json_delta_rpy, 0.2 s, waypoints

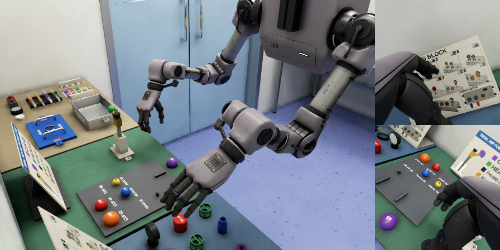R 440 -316 152, -9 15 -99, 96 28 -4, 64, tips 15 8 124, 24 86 126, 5 87 126, -11 40 66, -27 38 59. L 646 209 285, 31 -24 -92, -95 -17 -28, 96, tips 15 12 123, 26 -105 124, 5 -106 125, -16 -106 122, -40 -102 103. Base. Camera 964 691 819, -48 -71 -51, -82 57 -1

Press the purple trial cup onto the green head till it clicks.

{"right": {"position": {"x": -12.0, "y": 38.7, "z": -37.5}, "rotation": {"roll": -4.2, "pitch": -2.6, "yaw": 7.6}, "thumb": {"thumb_x": 0.1, "thumb_y": -0.2, "thumb_z": 0.0}, "index": {"index_x": 0.1, "index_y": 0.2, "index_z": 0.0}, "middle": {"middle_x": 0.0, "middle_y": 0.7, "middle_z": 0.0}, "ring": {"ring_x": -0.3, "ring_y": 0.6, "ring_z": -0.7}, "little": {"little_x": -0.1, "little_y": -0.1, "little_z": -0.1}}, "left": {"position": {"x": 0.0, "y": 0.3, "z": 0.0}}}
